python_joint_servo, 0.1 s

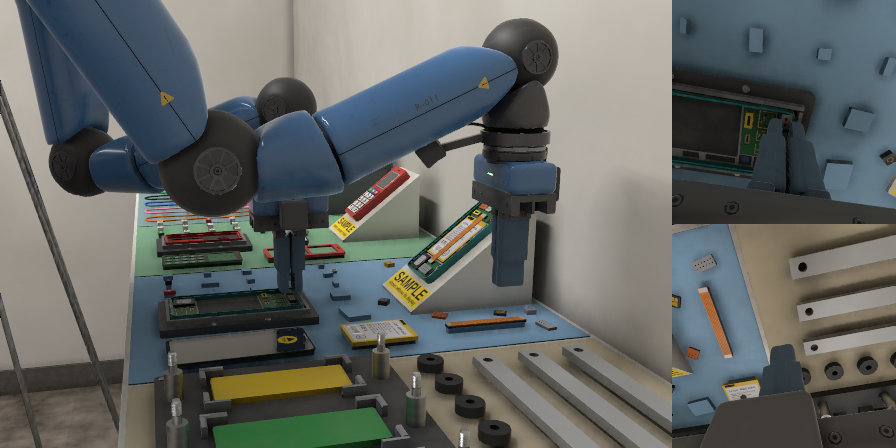R joints -2 25 89 0 -114 2, 569 -199 89, 0 0 -100, 0 -100 0, 0. L joints -33 0 111 0 -111 -56, 372 23 29, 0 0 -100, 100 2 0, 7. Torso joints 699. Base. Camera 224 -891 314, 22 95 -22, 97 -23 0
right.servo_j([-0.034, 0.428, 1.555, -0.001, -1.985, 0.033])
right.gripper.move(0.000)
left.servo_j([-0.583, 0.008, 1.934, 0.001, -1.941, -0.972])
left.gripper.move(0.007)
torso.move(0.699)
base.move(0.000, 0.000, 0.000)

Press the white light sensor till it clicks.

left.servo_j([-0.588, -0.003, 1.947, 0.001, -1.943, -0.966])
left.gripper.move(0.000)
